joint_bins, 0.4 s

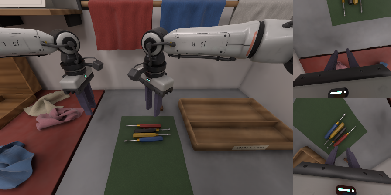R joints 113 11 -106 77 -68 83 -66, 506 -25 87, 6 0 -100, 78 62 4, 37. L joints 121 36 -121 85 -65 81 -50, 519 234 81, 0 0 -100, -100 0 0, 36. Torso joints 208. Base. Camera 157 0 412, 80 0 -60, 0 -100 0

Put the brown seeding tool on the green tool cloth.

120 128 132 107 118 131 55 73 128 128 128 128 128 128 128 71 128 128 128 128
